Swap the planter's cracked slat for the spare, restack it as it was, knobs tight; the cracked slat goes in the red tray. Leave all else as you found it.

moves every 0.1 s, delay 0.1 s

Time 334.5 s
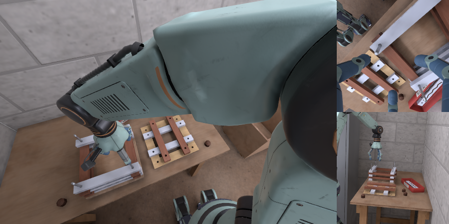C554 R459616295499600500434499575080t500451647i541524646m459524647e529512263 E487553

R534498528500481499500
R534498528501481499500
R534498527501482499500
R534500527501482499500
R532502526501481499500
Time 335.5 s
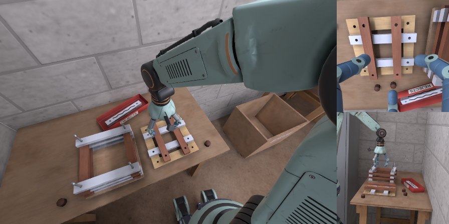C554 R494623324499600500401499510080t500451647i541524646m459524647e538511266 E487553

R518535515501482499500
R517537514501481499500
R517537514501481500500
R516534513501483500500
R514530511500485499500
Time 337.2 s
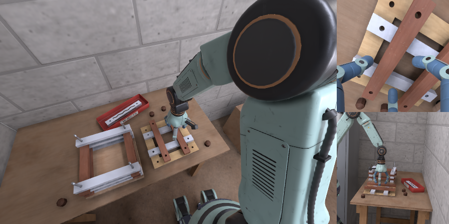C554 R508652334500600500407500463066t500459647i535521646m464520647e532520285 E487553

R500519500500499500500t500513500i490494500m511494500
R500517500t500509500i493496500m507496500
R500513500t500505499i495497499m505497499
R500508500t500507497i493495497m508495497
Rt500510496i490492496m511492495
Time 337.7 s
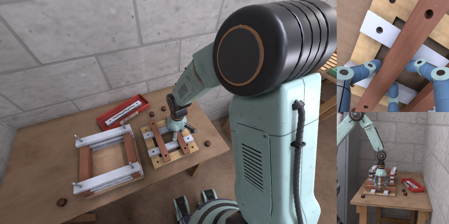C554 R508661334500600500408500462043t500470647i525515646m475515646e530524291 E487553

Rm509493496
Rt500511496i492492497m507492497
Ri495492498m504492498
hold
hold
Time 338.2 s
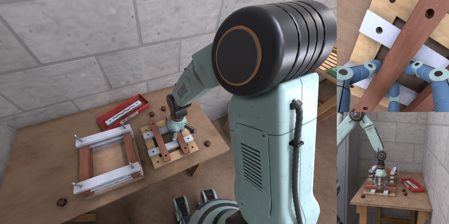C554 R508661334500600500408500462036t500471646i520514645m480514645e529525291 E487553

R500495500501500499500i497491497m503491497
R500489500501500498500
R499480499
R495471498500500499500m502491498
R484464493i493494497m507494497
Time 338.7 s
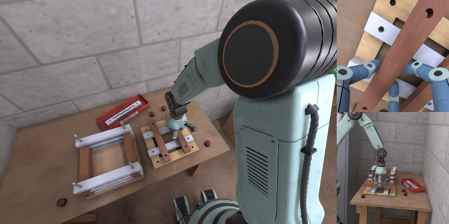C554 R507652334502600501408502462036t500470647i520513645m480513645e531520285 E487553

R473463487
R465465484
R461466483500501500500
R460466483i497493498m504493498
R461467482i496494497m504494497
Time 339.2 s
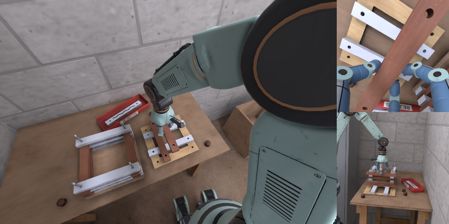C554 R491635327503600502407503463034t500470646i517514644m483514644e531515275 E487553

R461467482
R460467482
R460469483499501501500
R459471482
R456476481
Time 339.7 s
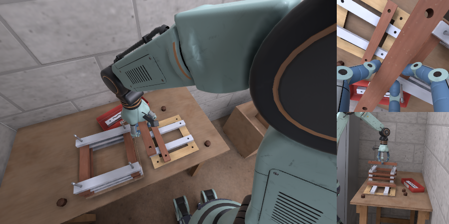C554 R467616316503600502407503464033t500470646i517514644m483514644e528513268 E487553

R454483480
R451493479500501501500
R451500478
R451507478
R451511479
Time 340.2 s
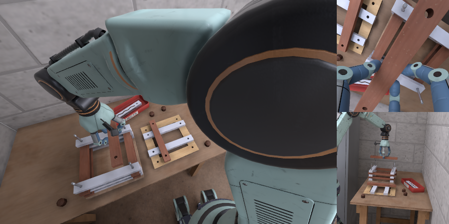C554 R443612305503600502407503464033t500470646i517514644m483514644e517517269 E487553

R452512480
R452512479
R455511480500501501500
R459510482
R469508487
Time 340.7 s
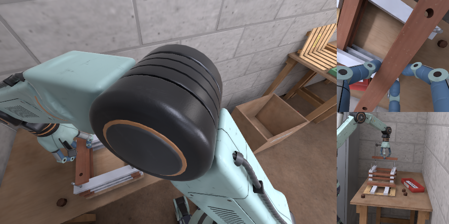C554 R418618294503600502406503465033t500470646i517514644m483514644e498528269 E487553

R480505492
R489502496
R495501498
hold
hold
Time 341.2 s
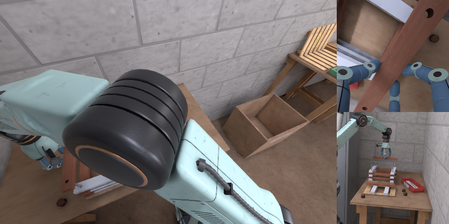C554 R409620291502600502406503465033t500470646i517514644m483514644e489534267 E487553

R500500500
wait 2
R501504500
R501507500
R500508500
R500507500
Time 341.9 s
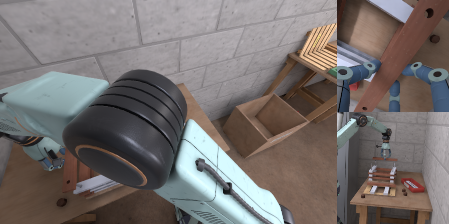C554 R409622290502600502406503465033t500470646i517514644m483514644e489534268 E487553

R501507500
R500508500
R500513500
R500520500
R500523500
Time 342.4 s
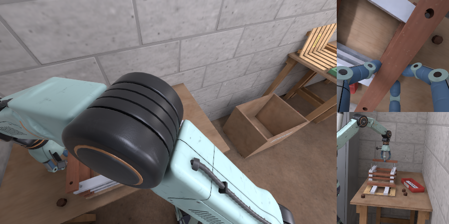C554 R409628291502600502406503465032t500471646i516514643m484514643e488535268 E487553

R501523499
R501519499
R501514500
R501509499
R501504499
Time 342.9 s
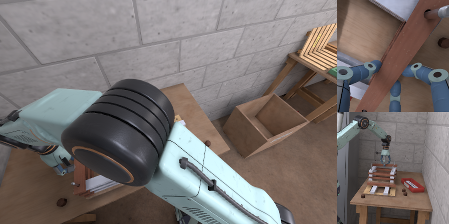C554 R409638290502600502406503465032t500471646i516514643m484515643e486539269 E487553

R501502500i499492499m502492499
hold
hold
hold
Rt500508498i498495499m503495498
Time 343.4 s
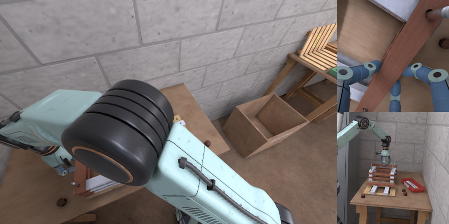C554 R409639290502600502406503465032t500471646i516515644m484515644e485539269 E487553

Rt500503499i500498499m501498499
R500499500t500499500i501500500m499500500
R500497500t500497500i503501500m497501500
R501488499t500495500i505502500m495502500
R501477499t500482500i521508502m479508502
R501467500499499501500i525509502m475509502
R501462501i520507502m480507502
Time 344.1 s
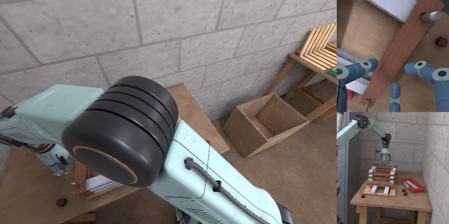C554 R410632290502600502406502465055t500460647i527519645m473520646e487537269 E487553

R508462504499500501500t500496500i510503501m490503500
R517466508499500501500
R532476515m499500500
R544488520
R549495522
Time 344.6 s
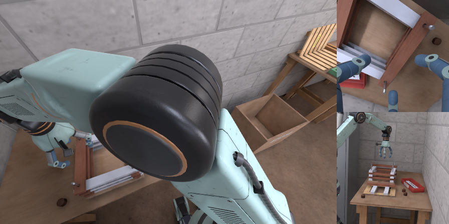C554 R420615295500600500407500464080t500452647i541524647m459524646e498528269 E487553

R550498523
R550500523
R550500523
R550500523
R550501523
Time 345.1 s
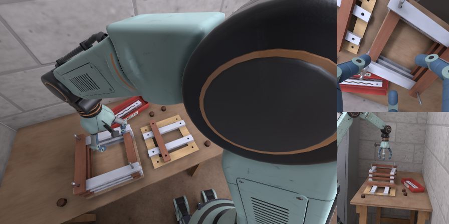C554 R447614308499600500407499464081t500452647i542524647m458524646e517518270 E487553

R549505523
R548510522500499499500
R543521520
R536533517
R528542514
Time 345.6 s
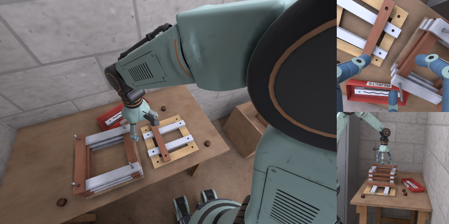C554 R474623320499600499407499464081t500452647i542524647m458524646e529514271 E487553

R521548511
R516547508
R513543506501499500500
R510533504
R507521503
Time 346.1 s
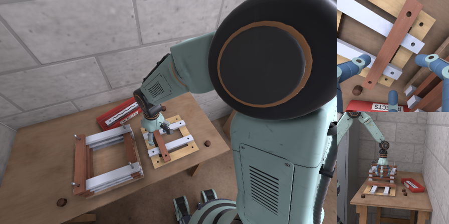C554 R483646324500600499407499463081t500452647i542524647m458524646e525519279 E487553

R504512502
R502506501
hold
R500501500
hold
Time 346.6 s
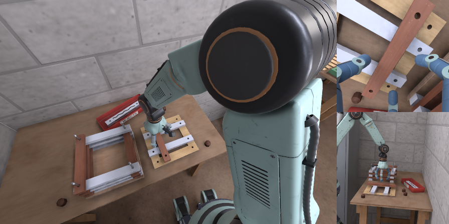C554 R485650325500600500407500463081t500452647i542524647m458524646e523521283 E487553

hold
R500506500t500506500i495497500m505497500
R500512500t500512500i490494500m510494500
R500517500t500512500i490494500m510494500
R500518500t500512500i490494500m510494500
R501517500t500512500i490494500m510494500
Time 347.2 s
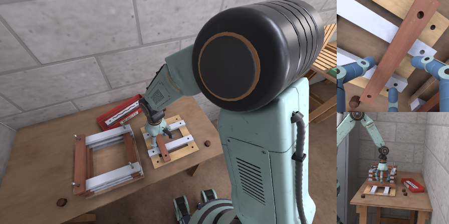C554 R485655325500600500407500463063t500462647i534520647m466520647e521523285 E487553

R501514500t500510500i490494500m510494500
Rt500503499i496497499m504497499
R500502500t500505497i494496497m506496497
Rt500509496i491493496m508493496
Ri492494496
